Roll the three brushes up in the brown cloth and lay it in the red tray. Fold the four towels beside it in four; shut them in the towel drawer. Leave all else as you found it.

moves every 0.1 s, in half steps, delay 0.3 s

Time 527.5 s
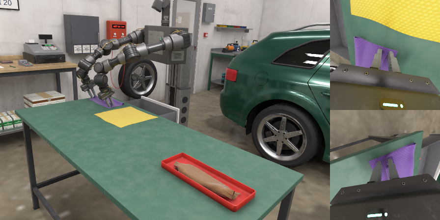C519 R363647750531592523567461564019e384550770 L407647699524592530433538436019e445551686

R484500485493500508500 L484500485493500508500
R479500478491500508500 L479500478491500508500
R477496478490500510500 L476494476490500510500
R479488480490500510504 L477488478490500510504
R484478485490500510500 L484478485490500510500
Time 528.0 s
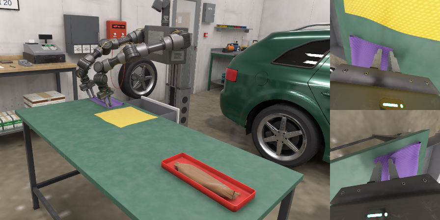C519 R360647747527594519568468565019e383549771 L404647697520594526431532435019e446550685

R490470490492500510503 L492470491492500510503
R495466497492500510500 L497466497492500510500
R502466502491500508500 L502466502491500508500
R508466507491500508500 L506466507491500508500
R510468510493500506504 L511470512493500508503e511464465
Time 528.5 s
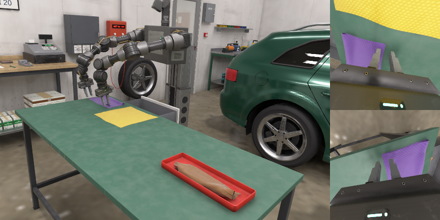C519 R356642743518598511571479567024e376542778 L400642693511598518429521433025e447544677

R513472514493500506500 L513472514495500507500e513470466
R515474513493500506500 L517476513495500505500
R515482511 L513482512
R510488508498500502500 L510488508497500503500
hold
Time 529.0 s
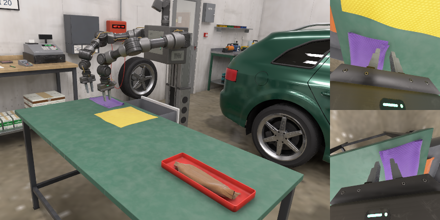C519 R358635745513599505572487568028e370535789 L402635695505599513428513432028e450537670

hold
hold
hold
hold
R502500500500496500500 L504500507500504500500
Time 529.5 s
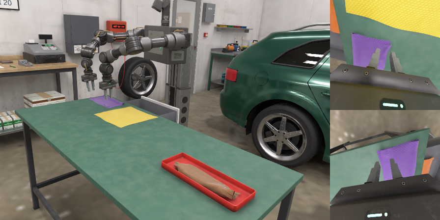C519 R359633747511599504572489568028e368533794 L404633696504599511428510431028e451536667

R503500497498492498500 L507500515500510500500
R506500490497482497500 L514500528498518500500
R509500486497474497503e506490478 L518500537497526503503
R512500481497466497500 L523502548495534503500
R514500481497464497500 L523502550493536504500
R514502481497462495500 L524502552492538502500
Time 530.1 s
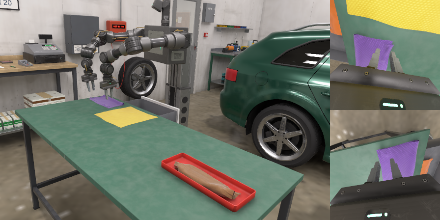C519 R360633746512599503568489572028e368533794 L405633699504599510424510436028e451535668

R514504481497462495500 L519502551494538501500
R514504481497462495500 L517502552495540503500
R516502480497464497500 L514502548495538503500
R518502478497464495500 L512502545495538503503
R518502478497462495503 L507504543494538501500
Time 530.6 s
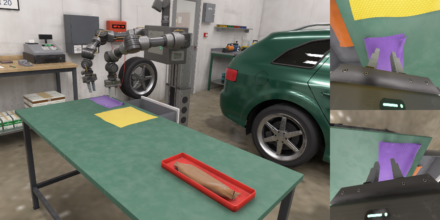C519 R363634741515599505540489591031e371531786 L411634712504600503407505464031e447534675

R516504480497462495500 L502504538495538503500e481490543
R516504478497462497500e516508472 L498504539495538503500
R518504480497464497500 L495502536495538503500e486502538
R520504477497462495500 L495504534495538503500e487516536
R520504479499462494500 L493504532495538503500e489514535
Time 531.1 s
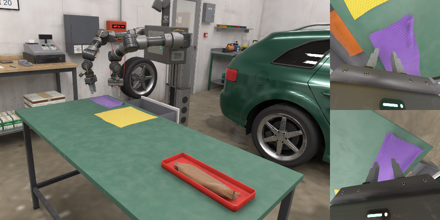C519 R367635736517598507512490599034e374531780 L413635721502600498400502492034e443533682

R520504477497462495500e520512469 L491504533493538504500e490510537
R520506477497462497500 L489506533493538504500e490508541
R520506479497464495503 L489508535495538503503e492514537
R520504477497462495500 L487506534495538503500e493518534
R519506475497462495500e524514470 L484506532495538503500e498522529
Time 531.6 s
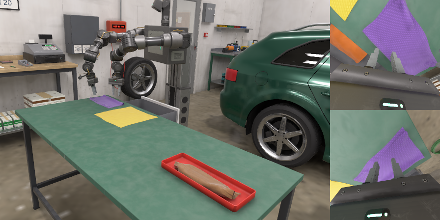C519 R371635731518598511480493598034e379533772 L411635729497600493403499524034e441534691

R521506475497462497500e526516470 L484506530495538503500e495516534
R524508476497464497500e526518470 L482508529493538504500e495516532
R522508477497466497500e528514469 L480506529495536503500e497516531
R518508480497470497500e527514472 L481506527495530503500e496514528
R513504485499476496500e522510479 L485504517497522503500e501510522
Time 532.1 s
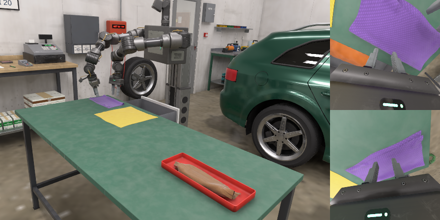C519 R376637725518597514451497587037e384536765 L408637737492599490416499553037e439538699

R510502490500484498500e514508487 L490504510496516501500e501508514
hold
hold
hold
R500504500 L500502500
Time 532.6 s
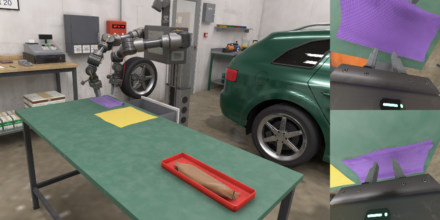C519 R380638721518597517432500573037e390539759 L404638743488598488430500572037e439541706

R502508498500498500500 L500508498
R501516496 L498516498
R499522494 L497524497500498502500
R497532495500498500500 L497532497e506532501
R499536494 L497536497500496500500e510538500
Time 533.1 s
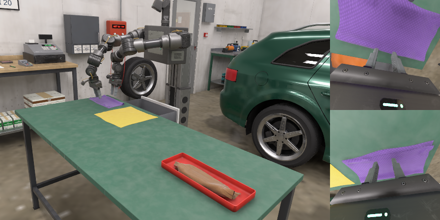C519 R380639721517597517431500573037e390540758 L403639743488598488431501572037e439542706

R499536496500498500500 L500536498e511540502
R500530498 L500530500e508532507
R500520500 L500520500
R500514500500500500497 L500514502500500500497
R500506500 L502506500500500500496
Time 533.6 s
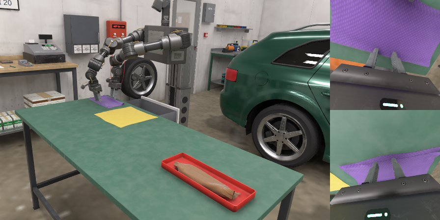C519 R380646719517597517430500571037e396547755 L403647742488598488430500571037e440549707

R502504498500500500496 L502504500
R502504498 L502504498500500500497
R502504498500500500497 L502504498
L503504495500500500497
R503504497500500500497
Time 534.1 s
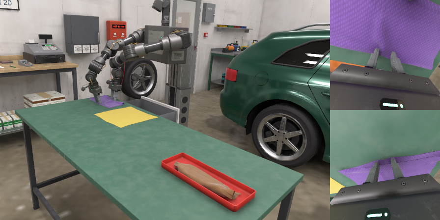C519 R380649719517597517430500571033e399550754 L403649742488598488430500571030e441551707

L503504495500500500497
R503504497500500500497
L503504497500500498497
R503504497500500500497 L503504497
L503504495500500498497
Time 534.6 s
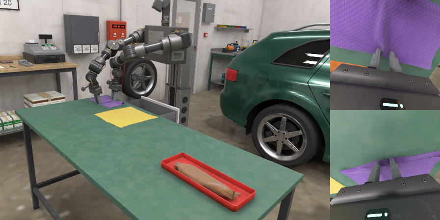C519 R380649719517597517430500571027e399550753 L403649742487598488430499571025e441551706

R503504497500500500497 L505504495
L503504495500500500497
R502504500500500498497
L502504498500500498497
R500504500500500500497
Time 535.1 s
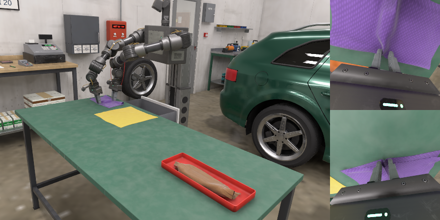C519 R381649718517597517430500571019e399550753 L404649742487598488430500571019e441551705

L502504498498500498497
R500504500500500500497
L500504498500500500497
R500504500500500500497
L500504498500500500497
